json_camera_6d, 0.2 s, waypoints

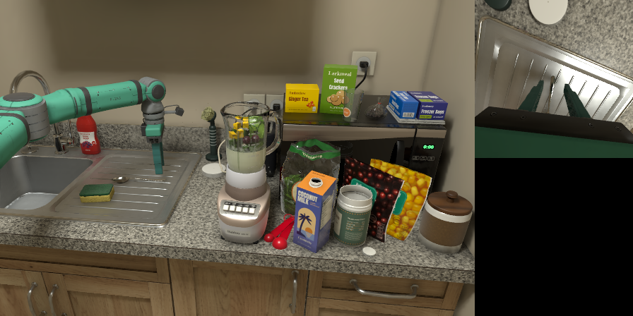R -272 30 1254, 1 90 43, 11 43 -90, 53. Camera 618, -1 -90 -43
{"arm": {"position": [-0.272, 0.030, 1.254], "rotation": [0.994, -0.052, 0.092, 0.105, 0.428, -0.897], "gripper": 0.053}}

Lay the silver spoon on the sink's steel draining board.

{"arm": {"position": [-0.274, -0.004, 1.225], "rotation": [0.994, -0.053, 0.092, 0.106, 0.425, -0.899], "gripper": 0.073}}
